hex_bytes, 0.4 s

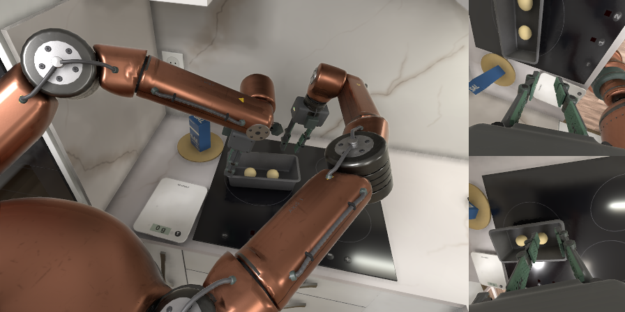R 217 643 734, -17 98 10, 98 17 2, 38. L 15 596 591, -18 97 18, -18 15 -97, 38. Camera 1676, 3 69 72, 100 -4 0

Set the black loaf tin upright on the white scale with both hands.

75A9928198097AE8E2B9393D6ADA207FD7DE6E9B93
